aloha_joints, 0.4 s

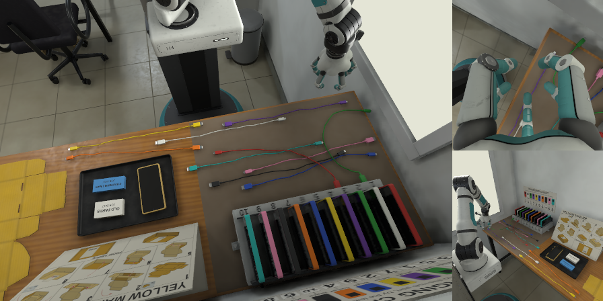R joints -52 30 104 -153 -37 -121, 361 497 931, -10 31 -94, 88 -42 -23, 67, tips 0 -41 147, 40 -13 147, 25 34 147, -25 33 147, -40 -13 147. Torso joints 675. Base. Camera 843 25 1599, -38 6 -92, 20 98 -2
[-0.907, 0.532, 1.819, -2.676, -0.646, -2.117, 0.42, 0.000, -0.041, 0.147, 0.040, -0.013, 0.147, 0.025, 0.034, 0.147, -0.025, 0.033, 0.147, -0.040, -0.013, 0.147, 0.675, 0.000, 0.000, 0.000]

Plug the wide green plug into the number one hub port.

[-0.900, 0.682, 1.573, -2.824, -0.842, -2.129, 0.42, 0.000, -0.041, 0.147, 0.040, -0.013, 0.147, 0.024, 0.033, 0.146, -0.024, 0.033, 0.147, -0.040, -0.013, 0.147, 0.675, 0.000, 0.000, 0.000]
